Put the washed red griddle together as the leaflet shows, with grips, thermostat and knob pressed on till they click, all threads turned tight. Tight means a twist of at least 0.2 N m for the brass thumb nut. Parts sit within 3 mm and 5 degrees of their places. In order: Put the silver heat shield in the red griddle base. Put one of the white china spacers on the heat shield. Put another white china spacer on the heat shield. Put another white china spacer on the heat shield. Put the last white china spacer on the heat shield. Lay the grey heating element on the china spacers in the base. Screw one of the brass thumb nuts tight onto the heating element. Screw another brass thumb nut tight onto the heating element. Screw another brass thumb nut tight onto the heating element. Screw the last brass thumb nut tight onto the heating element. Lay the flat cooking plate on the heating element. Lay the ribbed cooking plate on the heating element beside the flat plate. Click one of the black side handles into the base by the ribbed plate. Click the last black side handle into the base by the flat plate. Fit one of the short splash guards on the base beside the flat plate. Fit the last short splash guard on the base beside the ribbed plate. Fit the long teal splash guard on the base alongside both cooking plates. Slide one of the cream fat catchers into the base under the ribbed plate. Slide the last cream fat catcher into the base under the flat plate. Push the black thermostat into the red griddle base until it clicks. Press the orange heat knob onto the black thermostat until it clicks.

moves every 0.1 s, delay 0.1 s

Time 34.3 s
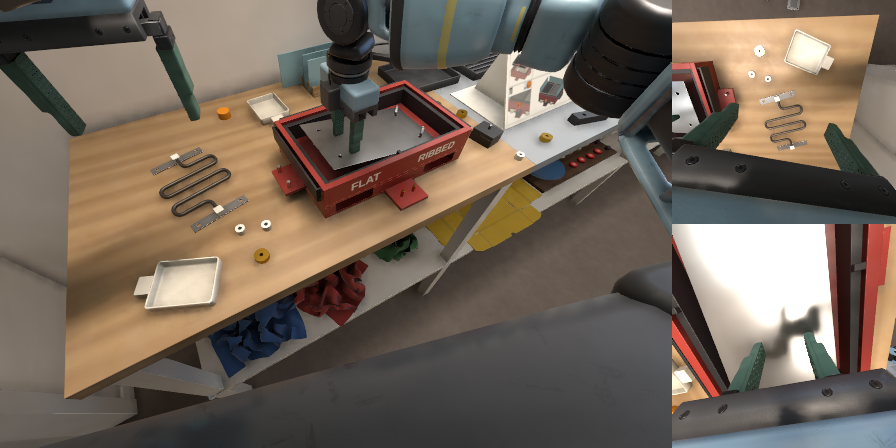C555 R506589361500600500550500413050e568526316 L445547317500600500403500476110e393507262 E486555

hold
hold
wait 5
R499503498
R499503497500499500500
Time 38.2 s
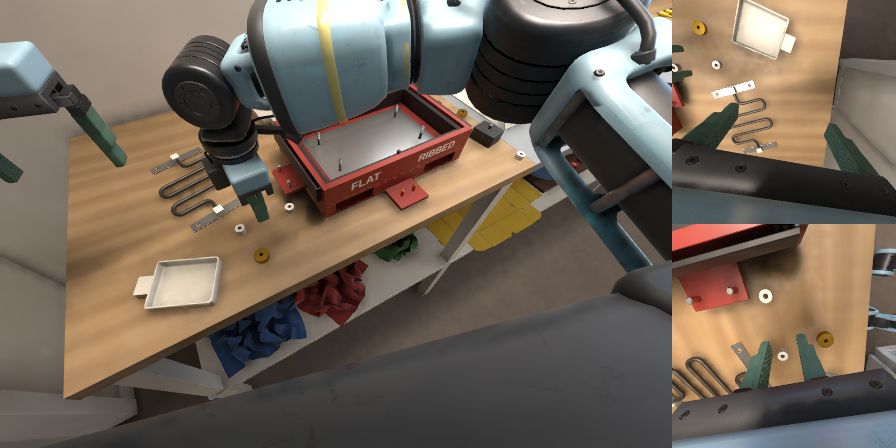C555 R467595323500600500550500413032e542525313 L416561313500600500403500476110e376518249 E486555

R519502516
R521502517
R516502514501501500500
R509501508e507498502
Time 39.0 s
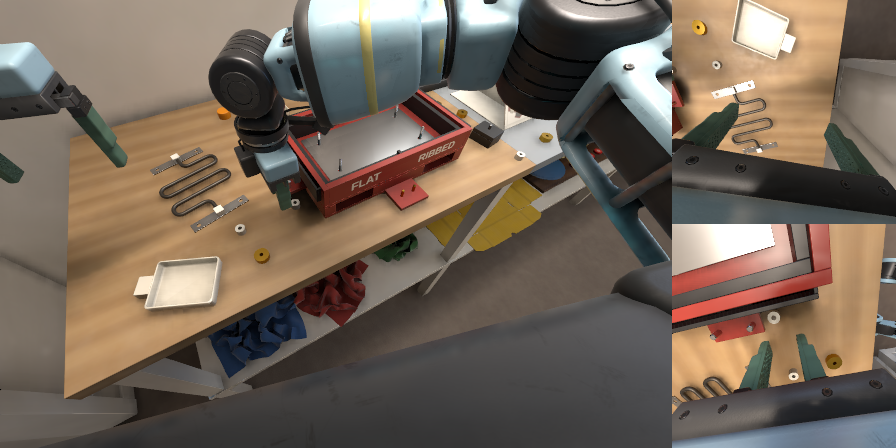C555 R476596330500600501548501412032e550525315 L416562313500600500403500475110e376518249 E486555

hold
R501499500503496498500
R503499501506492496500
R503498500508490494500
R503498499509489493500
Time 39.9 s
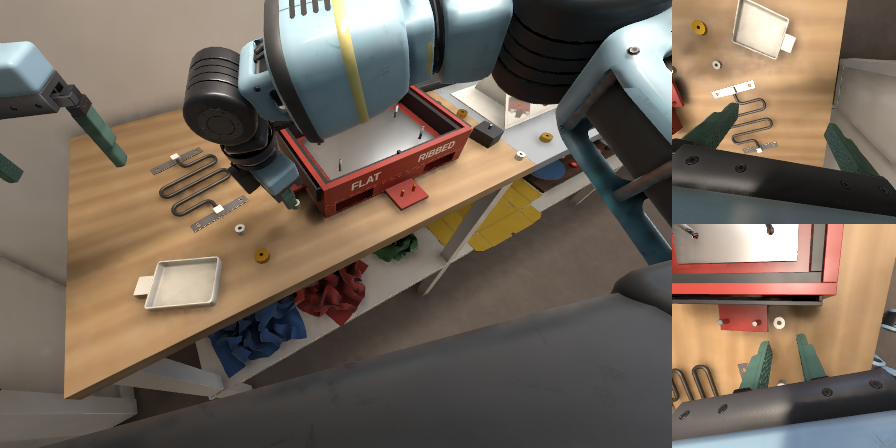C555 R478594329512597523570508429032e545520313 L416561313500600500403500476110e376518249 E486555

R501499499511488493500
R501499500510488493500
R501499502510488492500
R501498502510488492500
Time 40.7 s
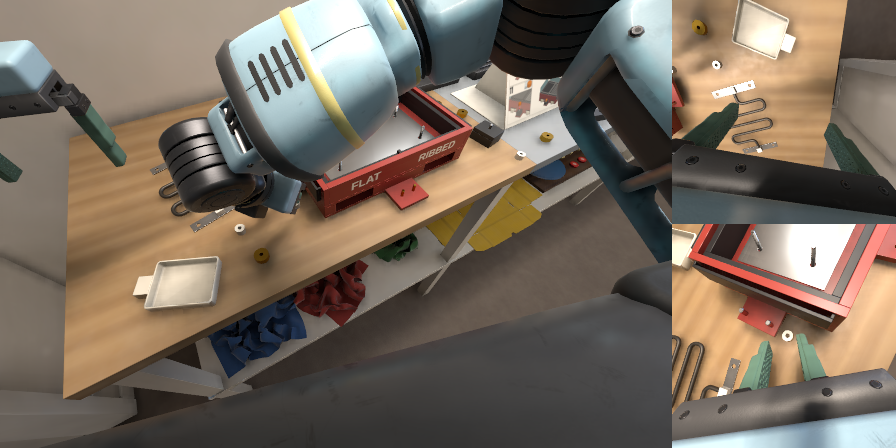C555 R479593331516581557593507464032e538513308 L416561313500600500403500476110e376517249 E486555

R503499507510488493500
R503500506509489493500
R503499505507491495500
R502499504505493496500
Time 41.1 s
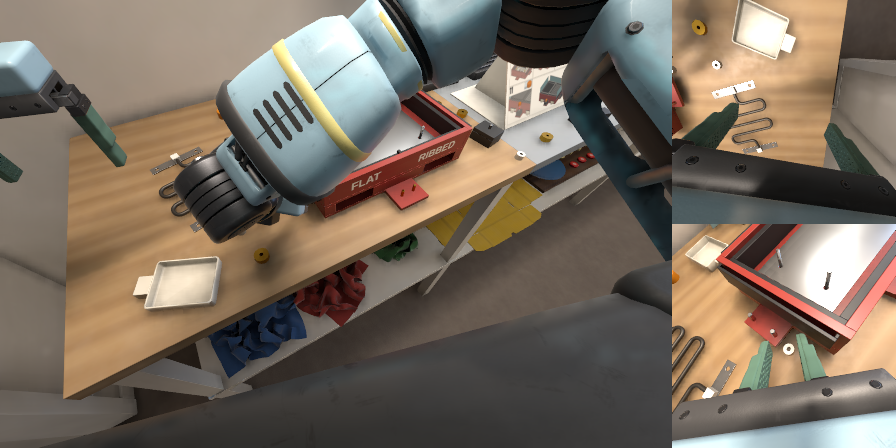C555 R480593334513570570598501481032e535510306 L416561313500600500403500476110e376518249 E486555

hold
hold
hold
R499511500501500501500
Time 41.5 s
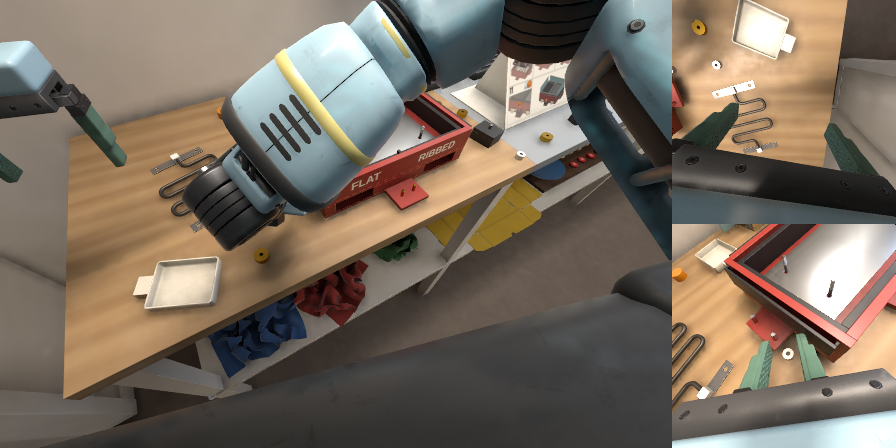C555 R480592334511567573599499486032e535509305 L416561313500600500403500476110e376518249 E486555

R499520499
R499522499
R499519500
R500516500
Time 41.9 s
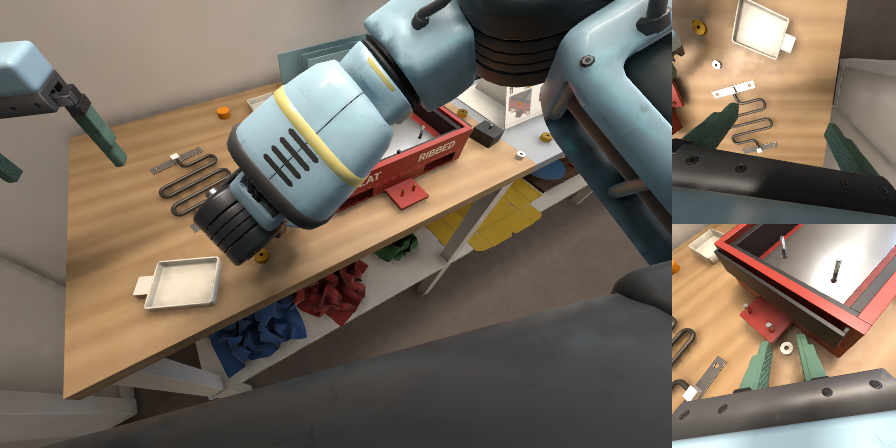C555 R480599334511567574599500486032e533514306 L416561313500600500403500476110e376518249 E486555

R500513500e494508500
R500509501e495504499
hold
hold
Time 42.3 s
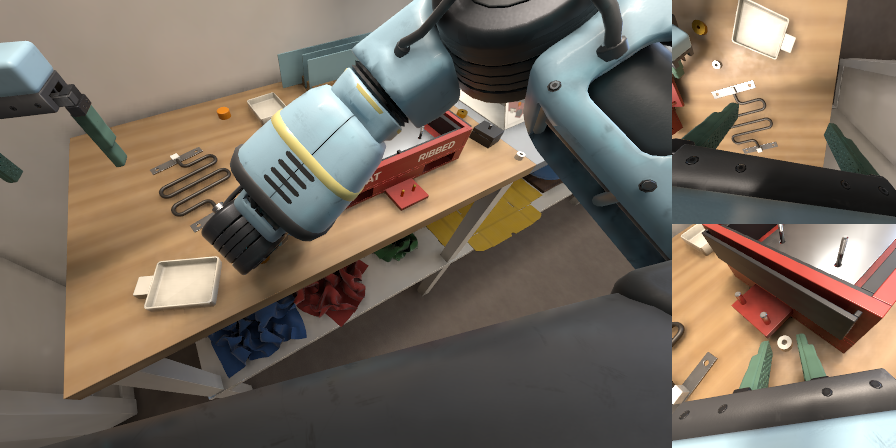C555 R480605334511567574599500485032e531517307 L416561313500600500403500476110e376517249 E486555

R500500500500500500468
hold
R500500500
hold
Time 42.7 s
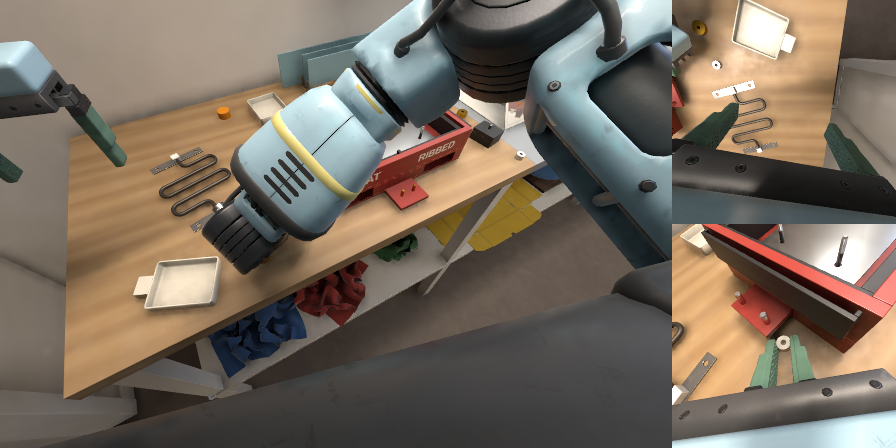C555 R480605334511567574599500485016e531517307 L416561313500600500403500476110e376518249 E486555

hold
hold
R504490495500501500500
R510481488500503500500
R519483476500506500500
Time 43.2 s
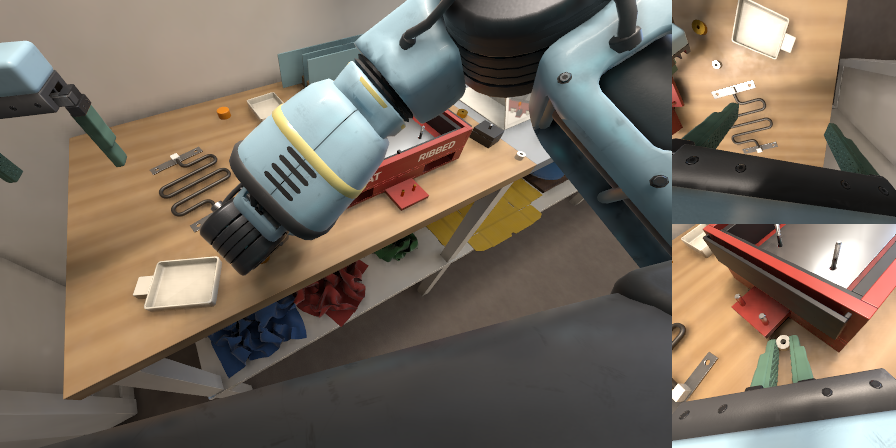C555 R481602332512567574599500484015e531516306 L416561313500600500403500476110e376518249 E486555

R527491468500510500500
R530493472501514500500e501494498
R528494481500518500500e500495498
R524494487500519500500
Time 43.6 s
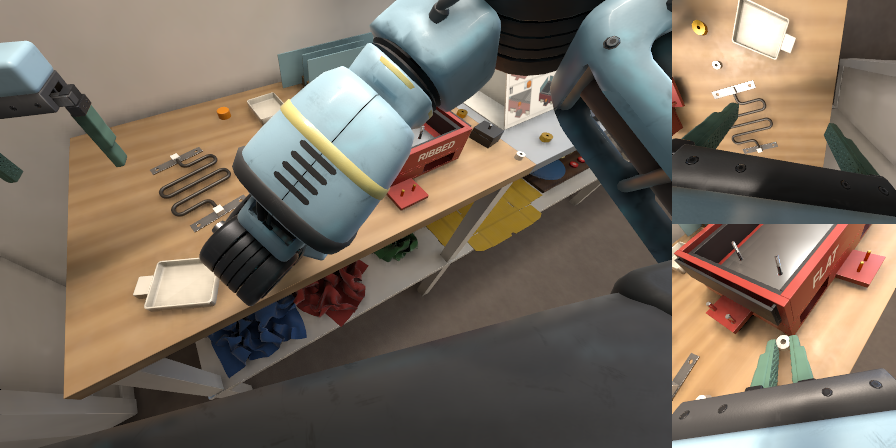C555 R493597321523566571595501468015e534511306 L416561313500600500403500476110e376518249 E486555

R520494490500519500500
R517494492500520500500
R515494494500520500500
R514495495500519500500
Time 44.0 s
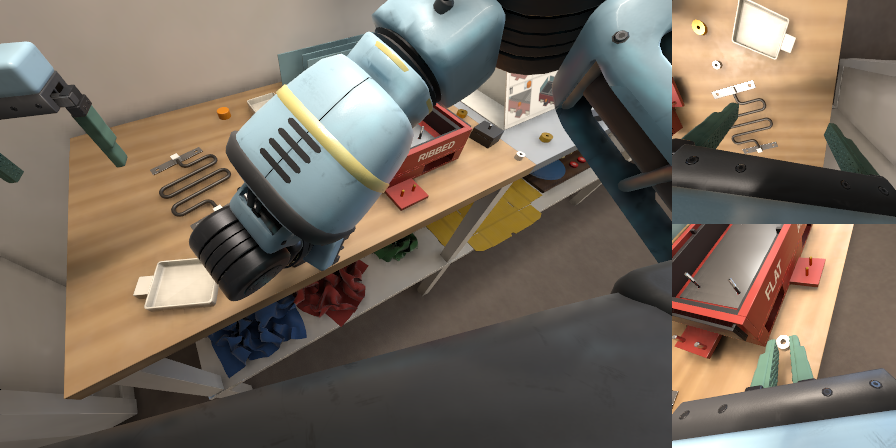C555 R501595317543567561581501442015e534511306 L416562313500600500403500476110e376518249 E486555

R513496495500519500500
R512496496500519500500
R511495496500519500500
R510496496500519500500e501496499
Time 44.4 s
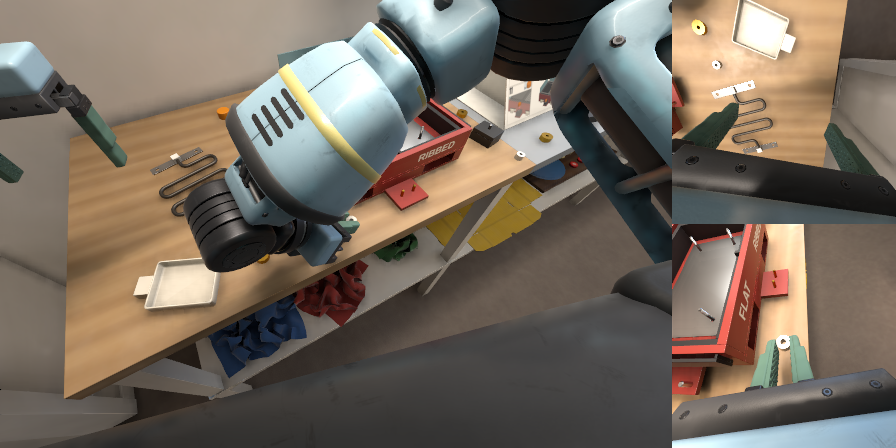C555 R507593315559567546561500421015e536513307 L416562313500600500403500476110e376518249 E486555

R509497497500519500500e497490495
R508496497500519500500e499494497
R508497497500519501500e504499501
R508497498500518500500
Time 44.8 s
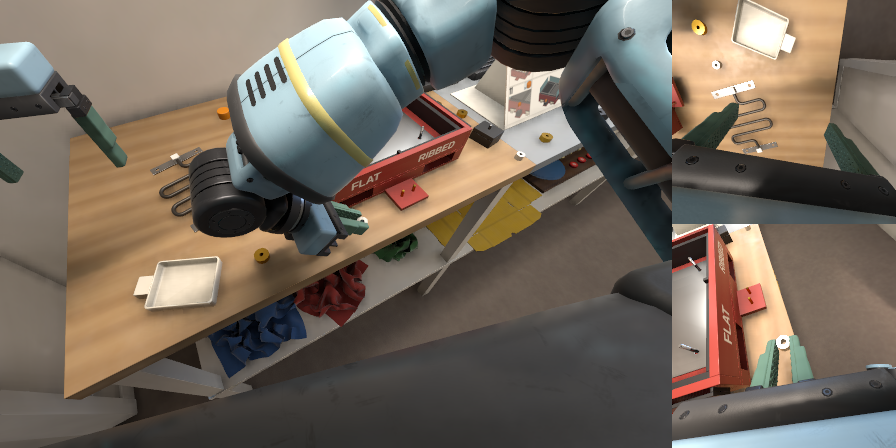C555 R511591313570567526535500406015e536511306 L416562313500600500403500476110e376518249 E486555

R507497499500518500500
R506498499500519500500
R506498498500519500500
R506498499500519500500
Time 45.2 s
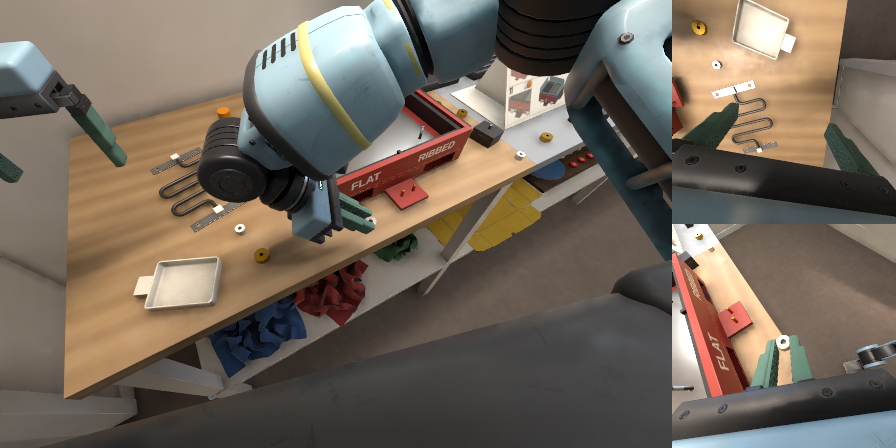C555 R514590312574567505507500400015e538512308 L416561313500600500403500476110e376518249 E486555

R505497500500519500500
R504498500500519501500e509501503
R504498500500519501500
R504497500500519500500
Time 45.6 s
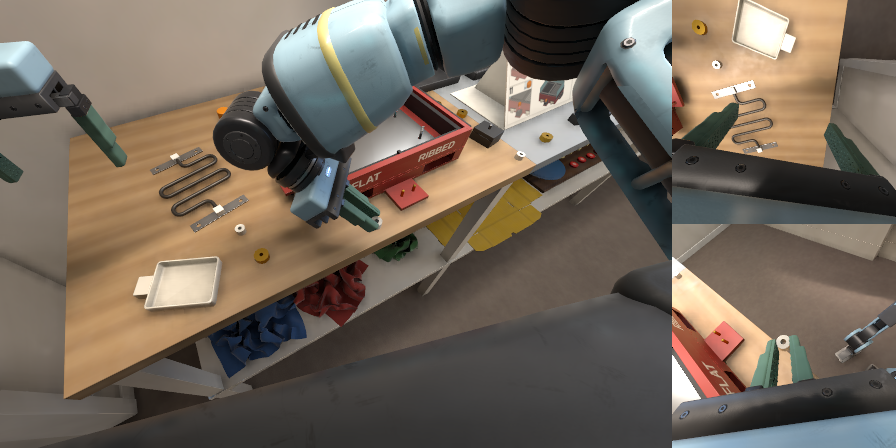C555 R516589312572567484477500403015e542514310 L416561313500600500403500476110e376518249 E486555

R503497500500518500500
R502497502500519500500
R502496502500519500500
R501496502500519500500
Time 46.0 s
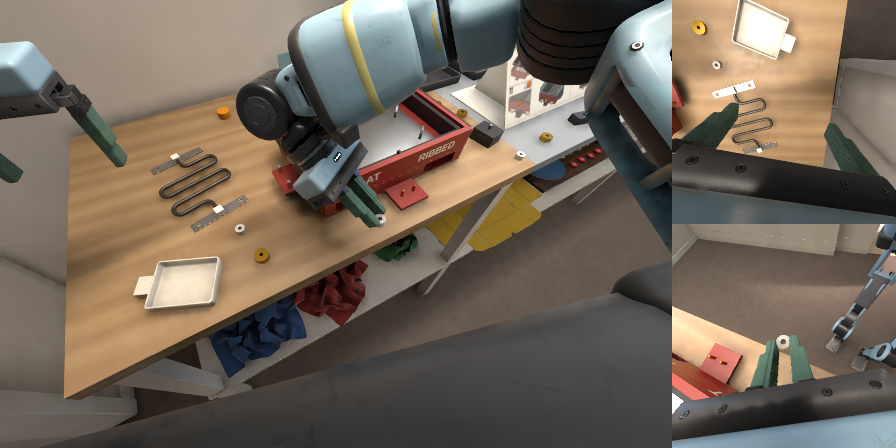C555 R517587313565567463450501413015e547516312 L416561313500600500403500476110e376518249 E486555

R500496502500519500500
R500496504500519501500
R500495504500518501500
R499495504500519500500
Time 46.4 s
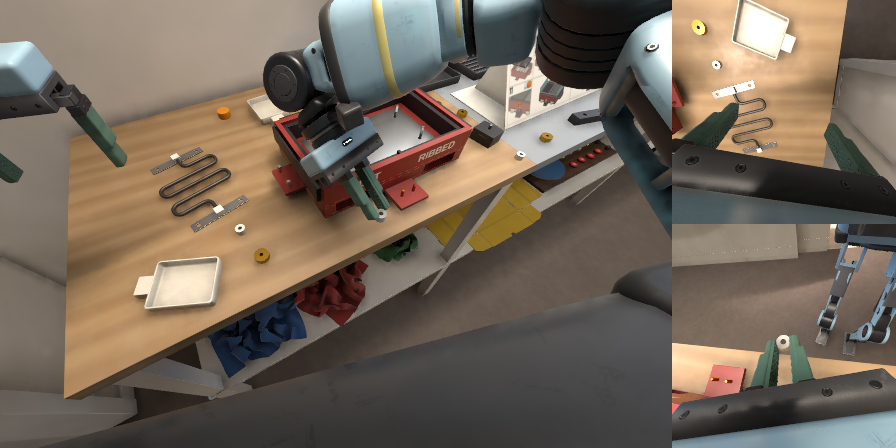C555 R518586314553567448430501429015e552517313 L416561313500600500403500476110e376518249 E486555

R497495505500519500500
R496494507500519500500
R496493508500519500500
R495494508500519501500e515505502
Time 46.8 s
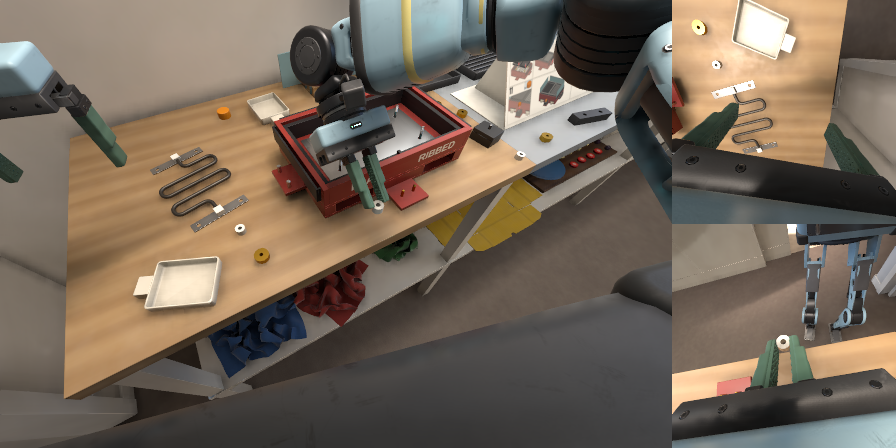C555 R516583317534567434411501455015e558518314 L416561313500600500403500476110e376518249 E486555

R494494509500519501500e516511504
R494494510500519500500e515510503
R492494512500519500500e512509502
R491495514500519500500e511511502
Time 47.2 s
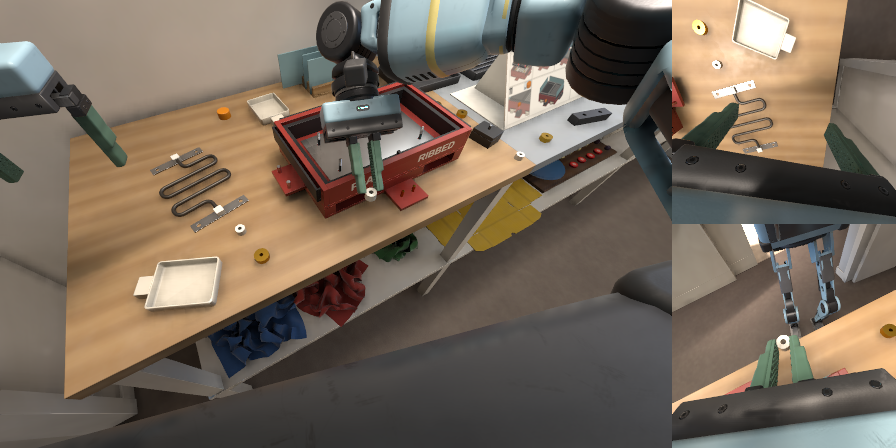C555 R514581321516567427402501479015e564522315 L416562313500600500403500476110e376518249 E486555

R490496516500519500500e507509502
R489496518500519501500e505507502
R488498520500518501500e504511502
R488500524500519500500e500514502
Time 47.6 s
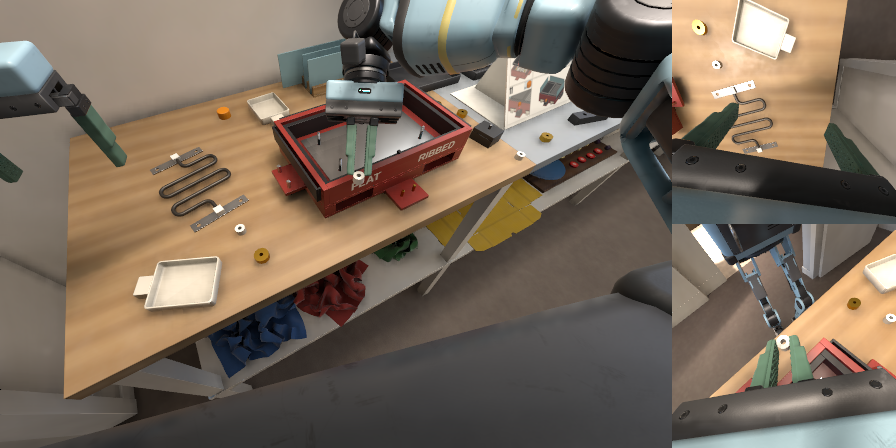C555 R510579327494567426400501508015e567526316 L416561313500600500403500475110e376518249 E486555

R489503524500518500500e500516502
R493502516501511501500e501510501
hold
R500499500500500500500
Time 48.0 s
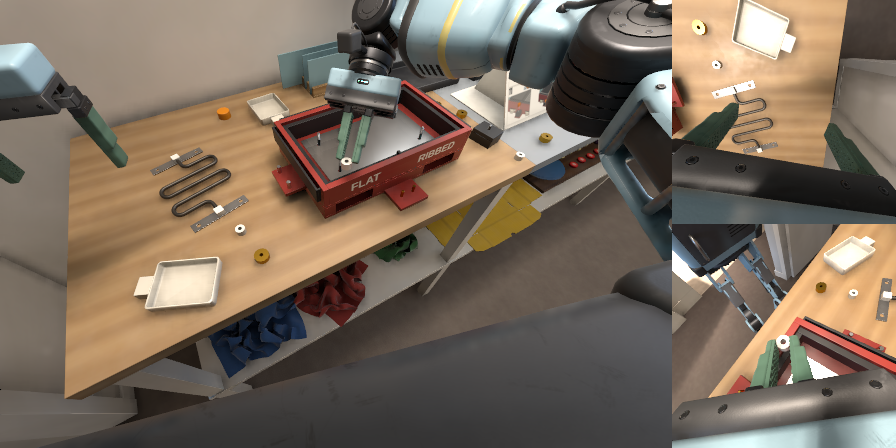C555 R505580337476567430405500532015e567532317 L416562313500600500403500476110e376518249 E486555

R500499500
hold
hold
R495504513500508500500
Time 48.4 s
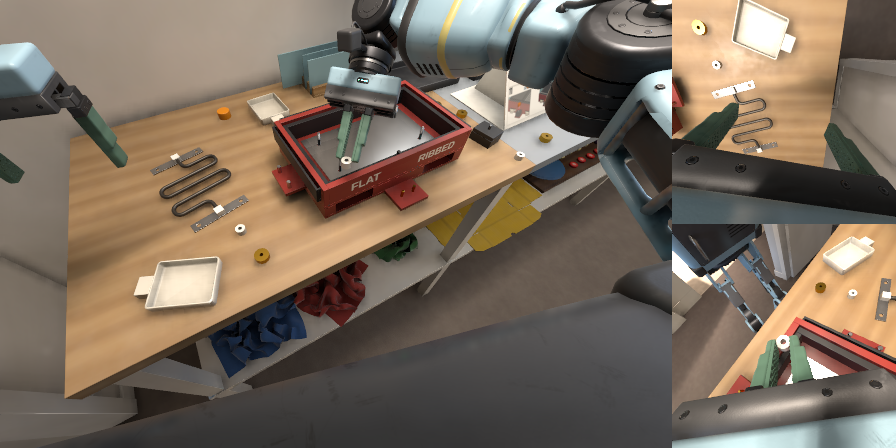C555 R505580337476567429405500532015e567532317 L416562313500600500403500476110e376518249 E486555

R490507525500515500500e490513502
R490507525500514500500e489514501
R493505518500510500500
R496502508
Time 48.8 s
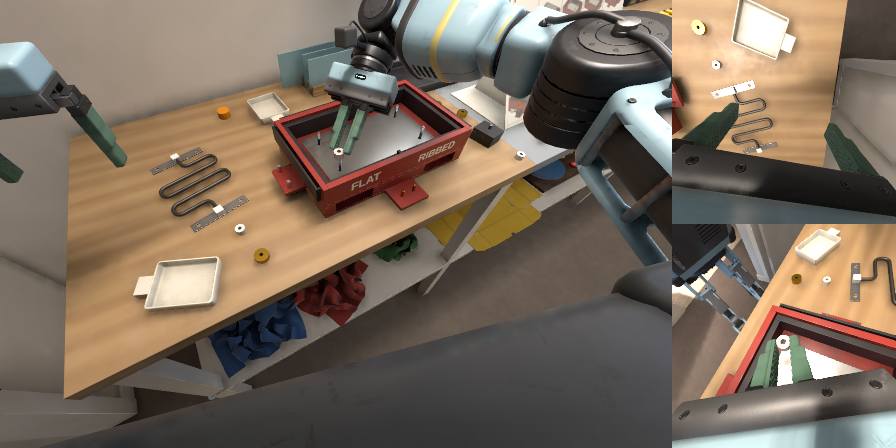C555 R502582345466567434411501547015e564536317 L416562313500600500403500475110e376518249 E486555

R499501502
hold
hold
hold
R501502501
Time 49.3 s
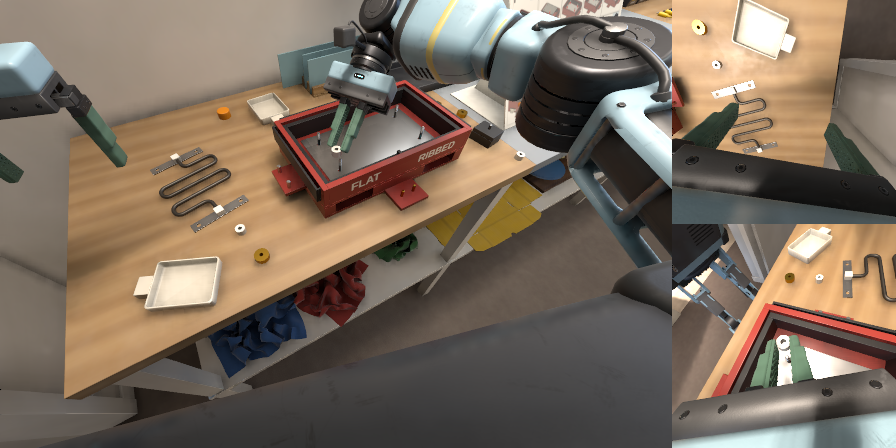C555 R501583347463567435413501550015e562537318 L416562313500600500403500476110e376518249 E486555

R502503502
R503504503
R502504503
R502505503
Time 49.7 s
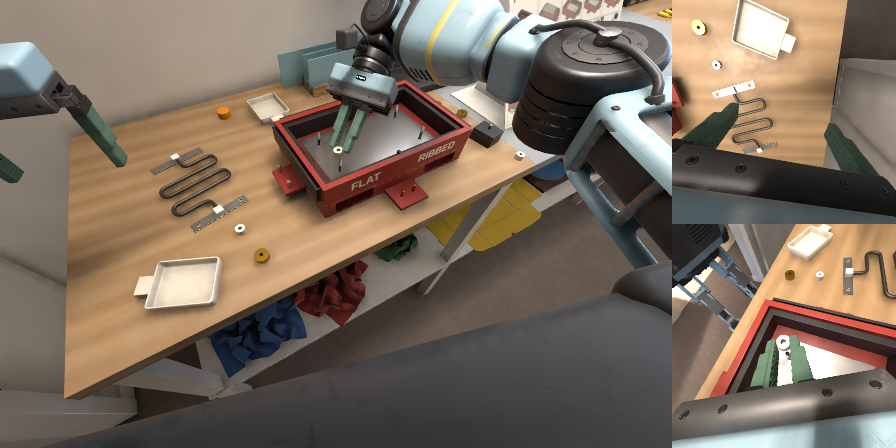C555 R502584348463567435413501550015e561538318 L416562313500600500403500476110e376518249 E486555

R502504502
R502504502
R502504503
R501505502
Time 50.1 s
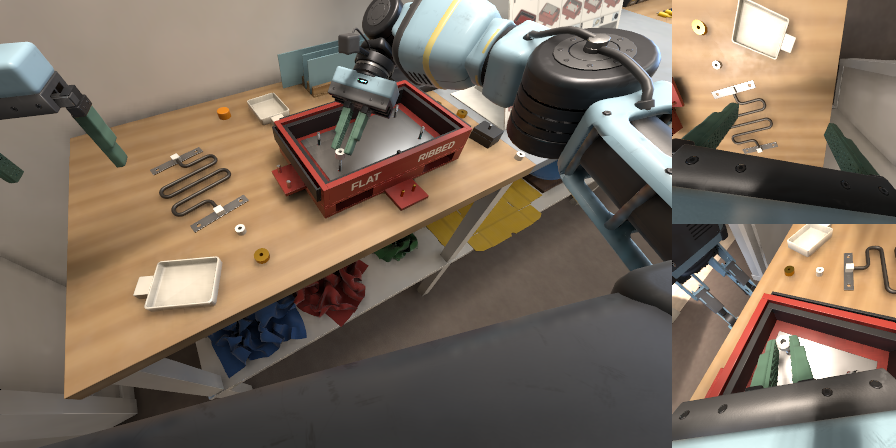C555 R503586349463567435413501550015e560539318 L416562313500600500403500476110e376518249 E486555

R501506500
R500506500
R500506500
R500506500
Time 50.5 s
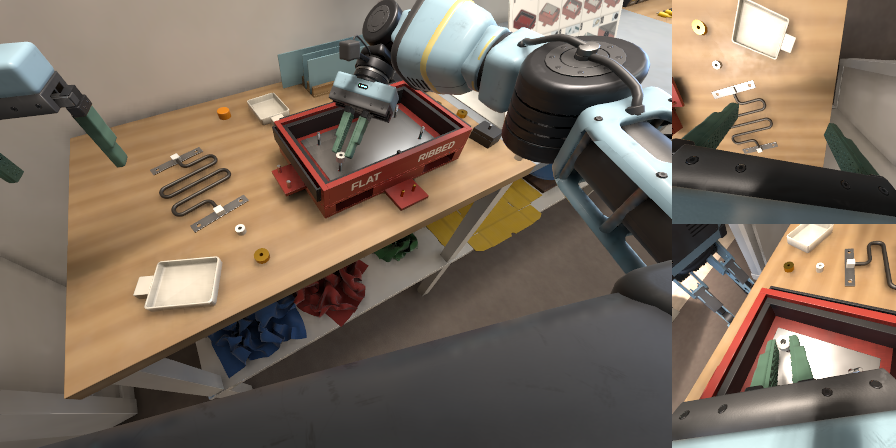C555 R504588349463567435413501550015e560541318 L416562313500600500403500476110e376518249 E486555

R500505500
R500505500
R500506500
R500506500
